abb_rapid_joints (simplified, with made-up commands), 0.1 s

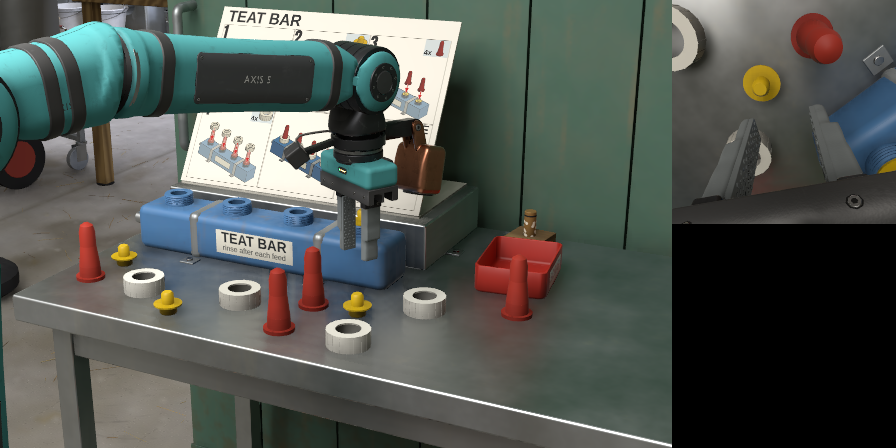R joints 12 -2 101 0 81 11, 627 -119 88, 1 0 -100, 40 92 1, 40. Camera -518 -839 583, 79 52 -32, 55 -84 -1
MoveAbsJ [12.0,-1.8,100.9,0.4,80.5,11.4], v10, fine, tool0;
g_MoveTo 39.6;

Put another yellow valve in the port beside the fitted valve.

MoveAbsJ [13.4,-3.2,104.0,0.2,78.7,34.5], v200, fine, tool0;
